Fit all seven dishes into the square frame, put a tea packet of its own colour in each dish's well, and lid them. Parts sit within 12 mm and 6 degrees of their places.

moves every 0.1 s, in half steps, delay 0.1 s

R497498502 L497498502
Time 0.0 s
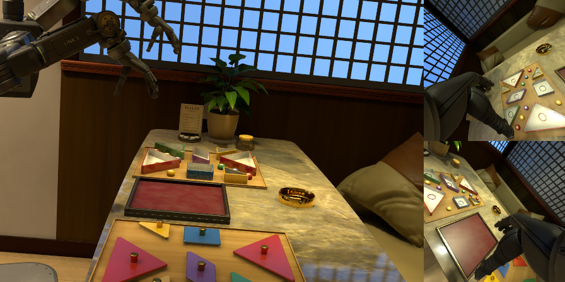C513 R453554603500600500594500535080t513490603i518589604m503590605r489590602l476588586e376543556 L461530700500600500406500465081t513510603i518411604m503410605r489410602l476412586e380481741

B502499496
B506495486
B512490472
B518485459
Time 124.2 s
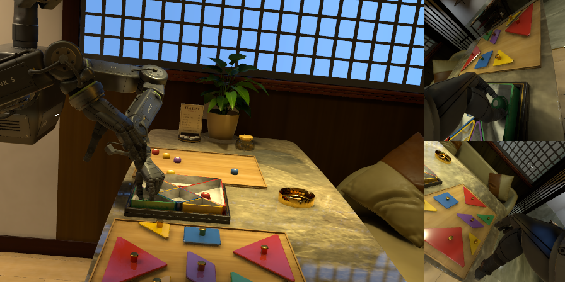C513 R460568486500600500600500502080t513490603i518589604m503590605r489590602l476588586e372556467 L467626589500600500427500568014t513481605i512445606m506462552r491465547l482465542e455556676

Lt501492498i501507498
Lt500497500i500503500
Lt500501500i500499500
Lt500501500i500499500
Lt500502500i500498500
Lt500502500i500498500
Lt500505500i500493500m500500502r500500501l500501501
Lt500506500i500492500m500501505r500502503
Lt500503500m500502506r500501505l500501503
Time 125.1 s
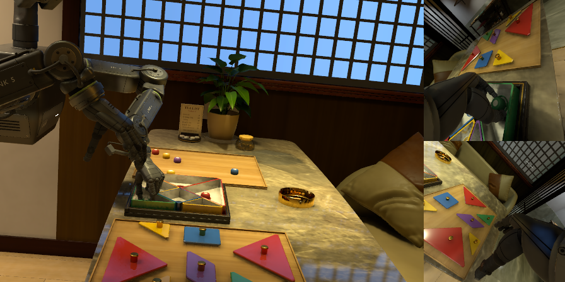C513 R461568486500600500600500502080t513490603i518589604m503590605r489590602l476588586e372556467 L467626589500600500427500568022t512485605i512439606m506462554r491465547l482466543e455556676

Lm500501506r500501503
Lm500500505r500500502l501501505
Lr500500502
hold
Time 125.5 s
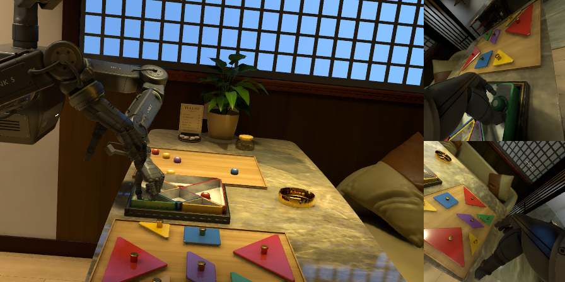C513 R461568486500600500600500502080t513490603i518589604m503590605r489590602l476588586e372556467 L467626589500600500427500568026t512487605i512434606m506464561r491466552l482467547e455556676

L498496501r500500502
L498494501r500500502l500500501
L498484501l500500501
L498472504r500500502
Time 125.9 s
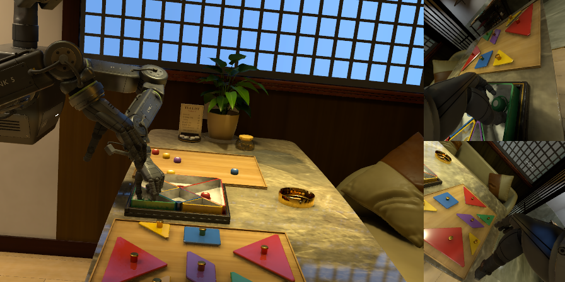C513 R461568486500600500600500502080t513490603i518589604m503590605r489590602l476588586e372556467 L467625589500600500427500568026t512487605i512434606m506464562r492466554l482467549e455555676

L498450508r500500501
Re502502499 L499436522e492450521
L499436557502496496500e476448550
L502450595506492494500e458452577
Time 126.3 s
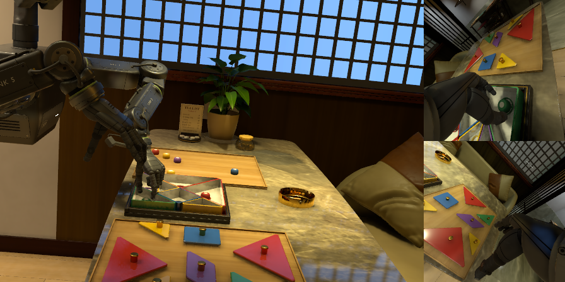C513 R461568486500600500600500502080t513490603i518589604m503590605r489590602l476588586e372556467 L467617591500600500427500568026t512487605i512434606m506464562r492466555l482467550e454548680

L502468630509488492500e437468604
L501484652511486491500e417478618
L500494662513484490500e401488621
L502500665514484492500e385494619
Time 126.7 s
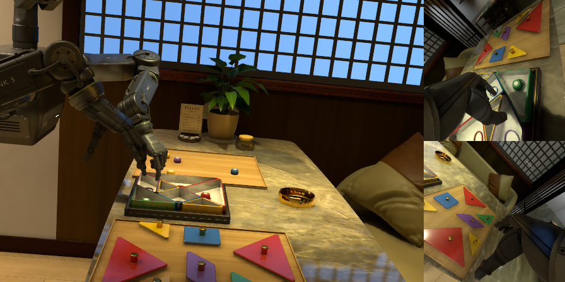C513 R461568486500600500600500502080t513490603i518589604m503590605r489590602l476588586e372556467 L467612612505600505422501563026t512487605i512434606m506464562r492466555l482467550e441544699

L506500665514484492500e373498610
L509500665514484492500
L504500664514486492500
L499502664514486492500
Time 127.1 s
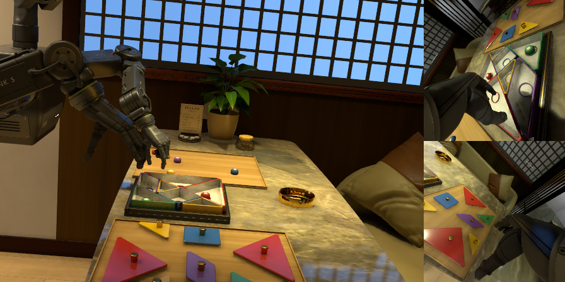C513 R460568486500600500600500502080t513490603i518589604m503590605r489590602l476588586e372556467 L469612639509599513417501556026t512487605i512434606m506464562r492466555l482467550e418545717

L496502666516484492500
L498502665516484492500
L500502666516484492500
L500502666516484492500
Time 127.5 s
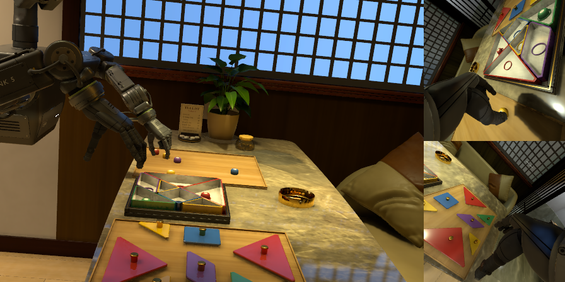C513 R460568486500600500600500502080t513490603i518589604m503590605r489590602l476588586e372556467 L469612667512597521413501549026t512487605i512434606m506464562r492466555l482467550e392551724

L501502668515484493500
L501502668515484493500
L501504668515484493500
L503506662517484494500
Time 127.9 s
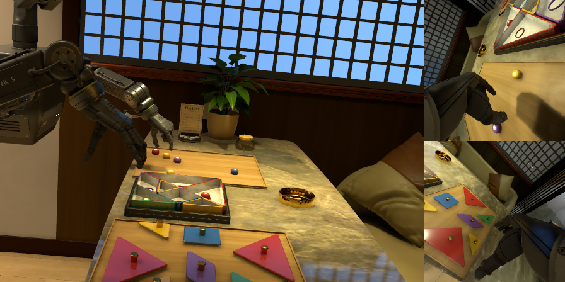C513 R460568486500600500600500502080t513490603i518589604m503590605r489590602l476588586e372556467 L469612695514594530409501541026t512487605i512434606m506464562r492466555l482467550e376555724

L501518647516486495500e466506495
L500530624514488496500e482506497
L499544583e499508498
L499552545e510502501
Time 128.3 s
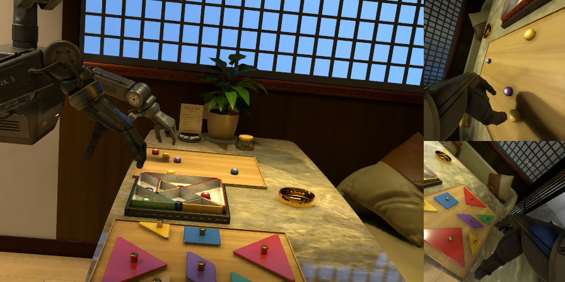C513 R460568486500600500600500502080t513490603i518589604m503590605r489590602l476588586e372556467 L470615718514591538406500534026t512487605i512434606m506464562r492466555l482467550e372556724

L500546519e515498502
L499536505e515496502
L498520501e508494502
hold
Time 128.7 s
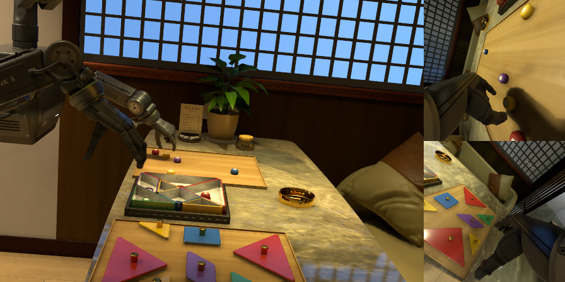C513 R460568486500600500600500502080t513490603i518589604m503590605r489590602l476588586e372556467 L470623722514591539406500533026t512487605i512434606m506464562r492466555l482467550e374556724

hold
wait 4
L499500498
hold
hold
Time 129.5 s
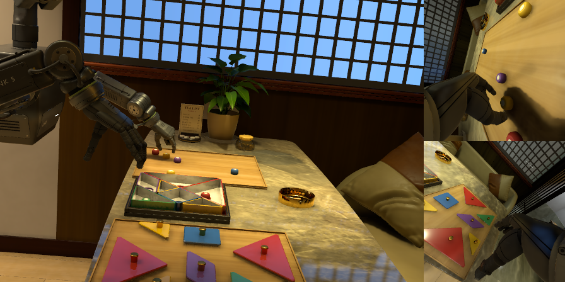C513 R460568486500600500600500502080t513490603i518589604m503590605r489590602l476588586e372556467 L470624722514591540406500533026t512487605i512434606m506464562r492466555l482467550e374556724

hold
L497508499502498499500t500494500i500507500
L496516498
L496524498t500495500i500508500
L497524499t500495500i500508500
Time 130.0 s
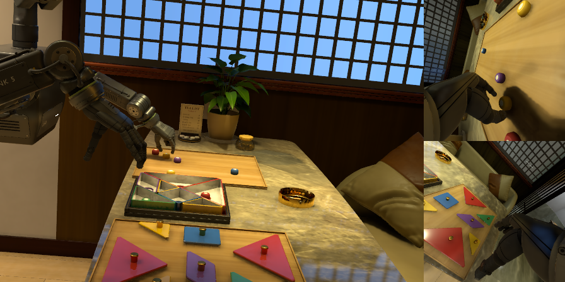C513 R460568486500600500600500502080t513490603i518589604m503590605r489590602l476588586e372556467 L470625722514590540405500532018t513482605i512440606m506464562r492466555l482467550e375556724

L498520501t500495500i501508500e514490503
L498512501t500495500i501508500
L498508501t501495499i501507498
Lt502490498i502512496m500500498r500500498l500500498
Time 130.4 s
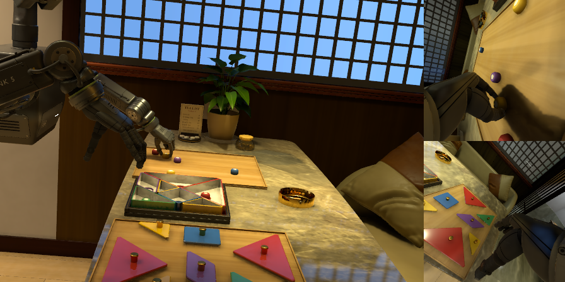C513 R460568486500600500600500502080t513490603i518589604m503590605r489590602l476588586e372556467 L470628722514590541405500532014t512481605i512444607m506464562r492466555l482467550e377554724

Lt502489497m500500497l501500498
L498502501r500500497
L498496501t502490498m500500497l501500498
L498486501r500500498
